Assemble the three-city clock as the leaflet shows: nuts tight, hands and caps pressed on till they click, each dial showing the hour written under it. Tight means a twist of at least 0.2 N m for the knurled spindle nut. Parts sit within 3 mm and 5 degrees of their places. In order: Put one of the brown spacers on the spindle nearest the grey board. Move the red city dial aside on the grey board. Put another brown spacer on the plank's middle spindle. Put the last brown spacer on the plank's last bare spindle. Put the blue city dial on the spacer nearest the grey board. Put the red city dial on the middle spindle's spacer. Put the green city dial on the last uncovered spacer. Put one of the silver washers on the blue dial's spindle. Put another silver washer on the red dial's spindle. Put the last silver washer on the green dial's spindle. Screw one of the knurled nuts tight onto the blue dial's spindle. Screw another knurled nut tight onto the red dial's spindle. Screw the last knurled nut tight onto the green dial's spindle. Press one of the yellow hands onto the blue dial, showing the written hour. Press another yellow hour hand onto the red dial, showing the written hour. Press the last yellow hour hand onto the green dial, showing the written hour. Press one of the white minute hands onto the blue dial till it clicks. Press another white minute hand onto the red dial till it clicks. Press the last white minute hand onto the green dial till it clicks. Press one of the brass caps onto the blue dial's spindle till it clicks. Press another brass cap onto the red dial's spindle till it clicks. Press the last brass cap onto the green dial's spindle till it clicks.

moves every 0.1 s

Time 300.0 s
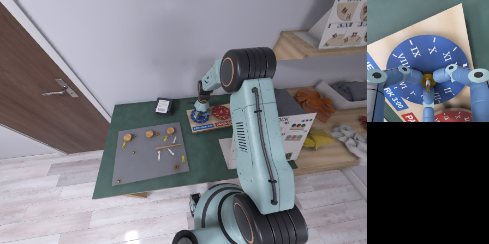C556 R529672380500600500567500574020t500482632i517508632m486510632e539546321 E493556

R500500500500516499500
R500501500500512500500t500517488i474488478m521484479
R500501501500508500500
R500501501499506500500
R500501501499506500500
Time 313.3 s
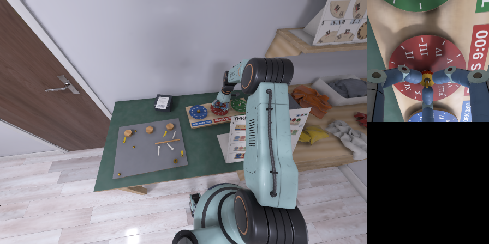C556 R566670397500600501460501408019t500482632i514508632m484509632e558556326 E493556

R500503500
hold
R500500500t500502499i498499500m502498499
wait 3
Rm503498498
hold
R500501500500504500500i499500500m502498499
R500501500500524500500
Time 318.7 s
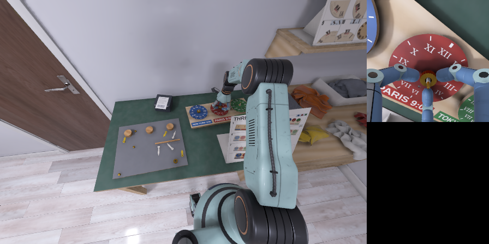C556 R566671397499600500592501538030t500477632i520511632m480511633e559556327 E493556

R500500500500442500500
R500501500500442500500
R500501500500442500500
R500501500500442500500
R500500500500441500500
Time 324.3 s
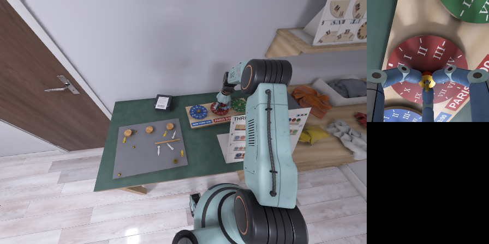C556 R566672397500600500509500400020t500481632i515508632m484509632e559557327 E493556

hold
Rt500504498i494499497m507497496
R500501500500499500500t500501499i498499499m502499499
Rt500499500i501500500m499500500
R500500499500499500500t500497500i503501500m497501500
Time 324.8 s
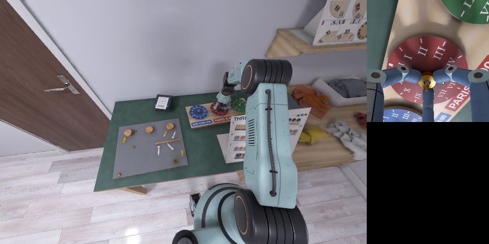C556 R566672397500600500510500401022t500480632i516508633m483510633e559557327 E493556

R500500500500495500500t500496500i503502500m497501500
R500500500500475500500
R500500500500453500500t500499500i503502500m498501500
R500500500501443500500
R500500500501441500500i501501500
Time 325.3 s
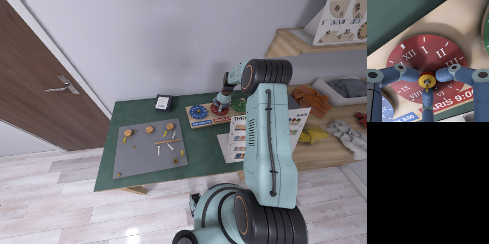C556 R566672397500600501573501431030t500477632i520511633m480511633e559557327 E493556

R500500500500441500500
R500500500500442500500
R500500500500441500500
R500500500500441500500
R500500500500441500500
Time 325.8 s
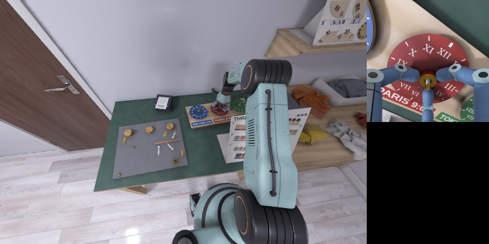C556 R566672397500600500594500535030t500477632i520511633m480512633e559557327 E493556

R500500500500442500500
R500500500500441500500
R500500500500441500500
R500500500500441500500
R500500500500441500500
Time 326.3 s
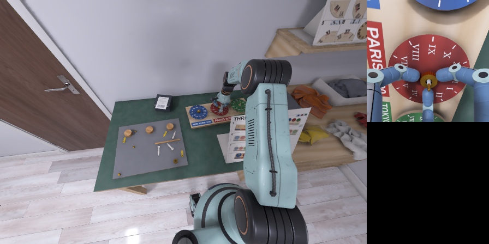C556 R566672397500600500509500600030t500477632i520511633m480512633e558557327 E493556

R500500500500442500500
R500500500500442500500
R500500500500441500500
R500500500500441500500
R500500500500441500500
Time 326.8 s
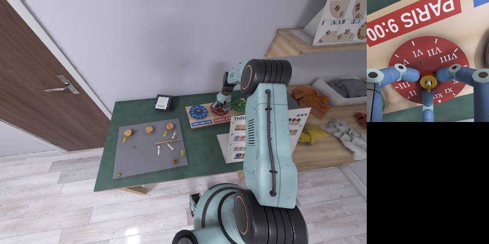C556 R566672397500600500415500552030t500477632i520511633m480512633e558557327 E493556

R500500500500442500500
R500500500500441500500
R500500500500441500500
R500500500500441500500
R500500500501441500500
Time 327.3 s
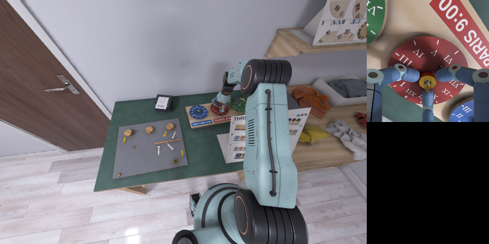C556 R566672397500600500416500446030t500477632i520511633m480512633e558557327 E493556

R500500500501442500500
R500500500500445500500
R500500500500466500500
R500500500500488500500
R500500500
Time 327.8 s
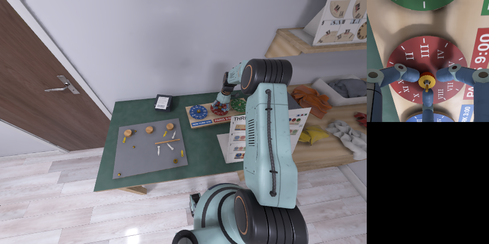C556 R566671397500600500465500406030t500477632i520511633m480512633e558557327 E493556

hold
Rt500505500i495498500m504497500
R500500500500501500500
Rt500505500i495498500m505497500
R500500500500502500500t500499500i496497500m501500500
R500500500500507500500t500500499i499499499m502499499
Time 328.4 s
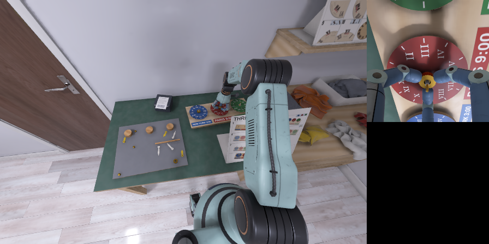C556 R566671397500600500463500407022t500481633i515509633m483510634e558557327 E493556

R500501500500527500500t500502498i496498497m505497497
R500501500500548500500t500504498i495497496m506496496
R500500500500556500500t500504498m506495496
R500500500500558500500t500504498i494497496
R500500500500560500500t500504498i493497496m507494495
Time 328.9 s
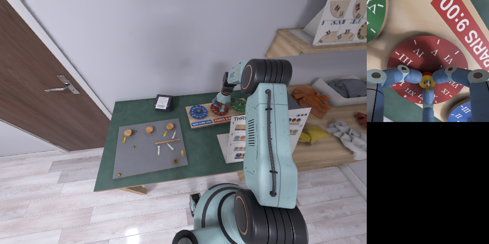C556 R566672397500600501407501465020t500481632i515508632m484510633e558556327 E493556

R500500500499559500500
R501500500499559500500t500504498
R501501500500558500500
R501501500500558500500
R501500500500558500500
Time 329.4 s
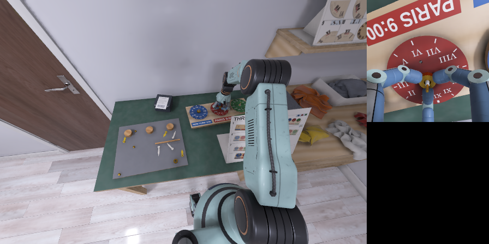C556 R566672397501600500427501569020t500482632i515508632m484509632e558557327 E493556

R501500500500558500500
R501501499500559500500
R501501499500559500500
R501500499499559501500
R501500499499559501500
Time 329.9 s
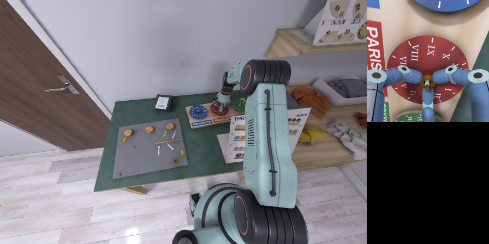C556 R566672397500600499529501596020t500482632i515508632m484509632e559557327 E493556

R501501499500559500500
R501501498500558500500
R501500498500558500500
R501500499500560500500i492497495m506494495
R500501499500559500500
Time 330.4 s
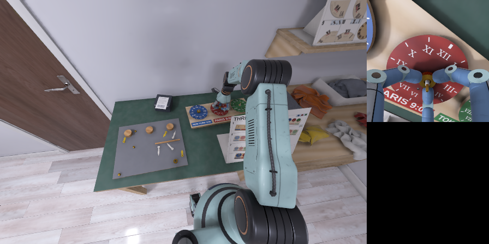C556 R566672397499600500599501516020t500481632i515508632m485509632e559557327 E493556

R500501499499558500500
R500500499499559500500
R500500499500559500500
R500500499500559500500
R500500499500559500500
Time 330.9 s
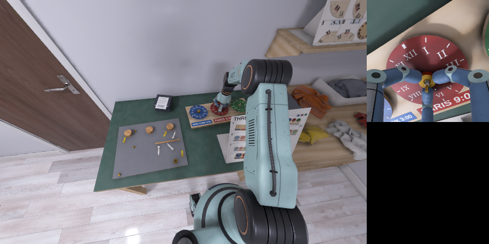C556 R566672397499600501558501419020t500481632i515508632m484508632e559557327 E493556

R499500500500555499500
R499500500499534499500
R500500500500512500500
R500500500500502500500t500504498i494498497m505496497
Rt500503499i496499498m504496498
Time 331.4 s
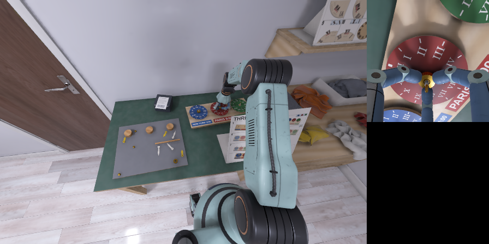C556 R566672397500600501509501400020t500481632i514508632m484508632e559557327 E493556

hold
Rt500502499i497499498m503497498
Rt500501500i499499500m502499499
R499501500500499500500t500499500i501500500m499501500
Rt500497500i503502500m497502500
R500501500500495500500t500496499
R500500500500475500500
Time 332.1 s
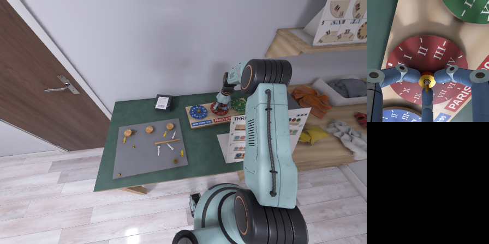C556 R566672397500600501513500401026t500478632i517510632m481510633e558557327 E493556

R500500500500453500500t500499500i502501500
R500500500500443500500m499501500
R500500500500442501500i502501501
R500500500500441501500
R501500500500441500500
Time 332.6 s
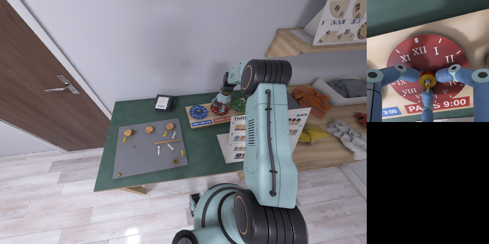C556 R566672397499600500591501459029t500477632i519511633m480511633e559557327 E493556

R501500500501442500500
R500500500501441500500
R500500500500441500500
R500500500500441500500
R500500501500441500500
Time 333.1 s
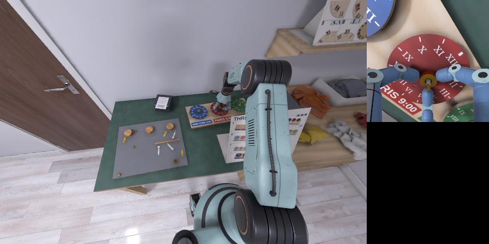C556 R566672397500600500577500563030t500477632i519511633m480511633e559557327 E493556

R500500500500441500500
R500500500500441500500
R500500500500442500500
R500500500500441500500
R499500500500441500500
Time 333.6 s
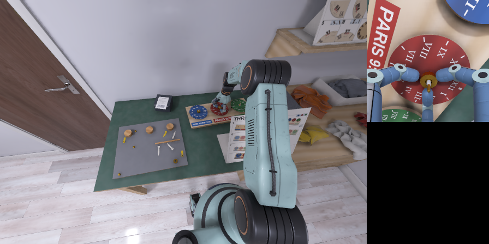C556 R566672397500600500477500597030t500477632i519511633m480511633e559557327 E493556

R499500500500442500500
R500500500500441500500
R500500500500441500500
R500500500500441500500
R500500500500442500500
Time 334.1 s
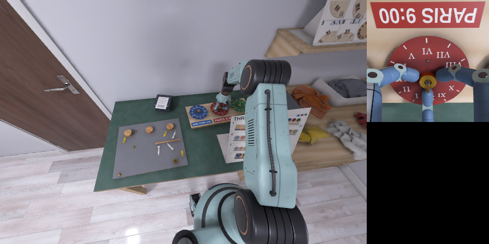C556 R566672397500600500402500522030t500477632i519511633m480511633e558557327 E493556

R500500500500441500500
R500500500501441500500
R500500500501442500500
R500500500500441500500
R500500500500446500500
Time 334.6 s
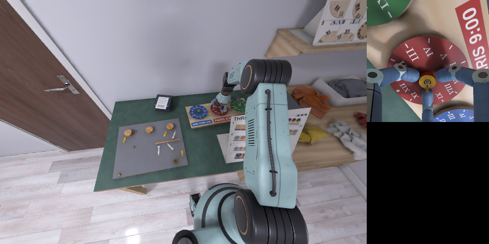C556 R566672397500600500438500422030t500477632i519511633m480511633e558557327 E493556

R500500500500466500500
hold
R500500500500498500500
hold
hold
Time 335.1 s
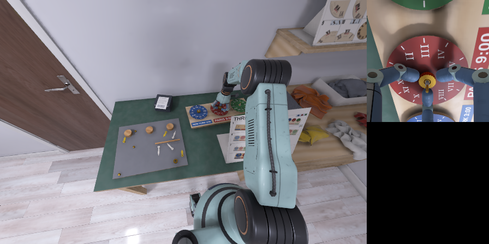C556 R566672397500600500464500407030t500477632i519511633m480511633e558557327 E493556

R500500500500501500500t500505501i496497500m505498500
R500500500500502500500
R500500500500502500500t500505500i495497500m505498500
R500500500500507500500t500499500i495498500m501500500
R500500500500527500500t500501498i498499498m503498498
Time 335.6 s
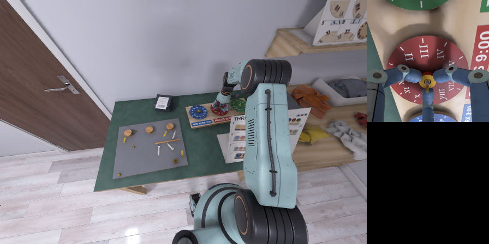C556 R566672397500600500459500409022t500481633i516509634m483510634e558557327 E493556

R500501500500547500500t500503497i495498496m505496496
R500501500500557500500t500505497i493497495m508494495
R500500500500559500500t500505497i492497495m508494494
R500500500500558500500t500505498i493497496m507494495
R501500500499559500500t500504498
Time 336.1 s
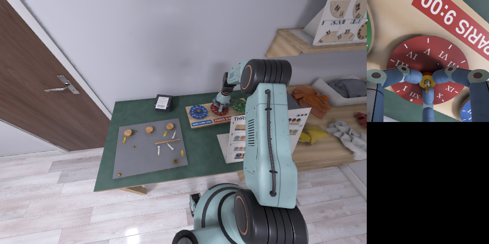C556 R566672397501600501401501486020t500482632i515508632m484510632e558557327 E493556

R501500500499559500500
R501500500500559500500
R501500500500559500500
R501500500500559500500
R501500500500558500500
